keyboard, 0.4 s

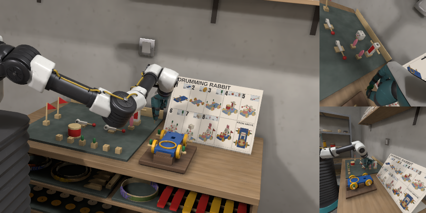R 31 555 1512, 1 100 -2, -24 2 97, 1, tips 15 35 124, 16 59 125, 7 44 72, -10 40 64, -21 39 58. Base. Camera 690, 3 32 95, 100 -9 0

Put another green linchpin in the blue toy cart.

> d84 r10 s34 i1 e15 x1
